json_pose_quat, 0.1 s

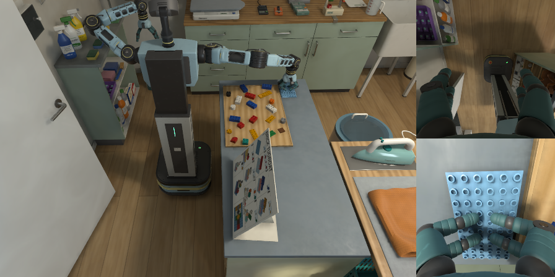R 129 -737 862, -1 -2 -100, 0 100 -2, 14, tips 19 -16 109, 19 14 108, -19 14 109, -19 -15 109. L 363 192 1120, 0 0 -100, 0 -100 0, 112, tips 19 66 131, 19 -66 131, -19 -66 131, -19 66 131. Base. Camera -1351 -277 2037, 66 4 -75, 2 -100 -3
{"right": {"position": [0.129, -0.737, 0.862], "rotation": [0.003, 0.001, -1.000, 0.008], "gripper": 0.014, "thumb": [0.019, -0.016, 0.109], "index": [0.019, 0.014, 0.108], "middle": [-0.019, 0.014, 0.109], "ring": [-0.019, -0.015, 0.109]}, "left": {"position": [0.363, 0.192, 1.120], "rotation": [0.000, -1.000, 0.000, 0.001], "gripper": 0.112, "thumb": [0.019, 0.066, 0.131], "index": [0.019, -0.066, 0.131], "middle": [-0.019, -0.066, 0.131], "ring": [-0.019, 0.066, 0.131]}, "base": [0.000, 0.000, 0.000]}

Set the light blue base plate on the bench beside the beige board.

{"right": {"position": [0.129, -0.737, 0.860], "rotation": [0.002, 0.001, -1.000, 0.008], "gripper": 0.000, "thumb": [0.019, -0.012, 0.106], "index": [0.019, 0.008, 0.104], "middle": [-0.019, 0.010, 0.106], "ring": [-0.019, -0.009, 0.106]}, "left": {"position": [0.363, 0.193, 1.120]}}
